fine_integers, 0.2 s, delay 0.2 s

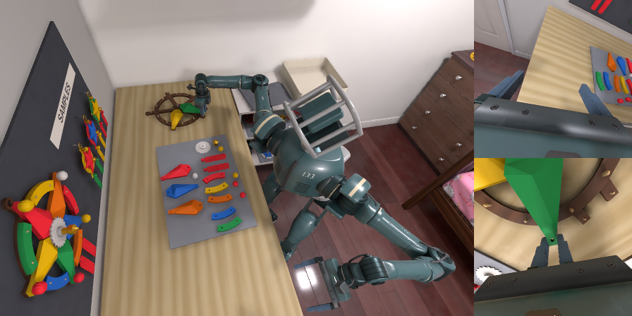R 65 -660 48, 0 1 -100, -89 -45 0, 18. L 413 294 213, 63 -45 -64, -49 -86 13, 110. Base. Camera 699 227 1077, -43 -41 -81, -73 68 5
6491,-66025,4761,-26765,16400,109,1801,41320,29376,21327,25177,-5848,11184,11000,0,0,0

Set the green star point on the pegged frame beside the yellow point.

6407,-66083,4115,-26694,16515,105,1293,41319,29376,21326,25177,-5848,11184,11000,-7,5,0
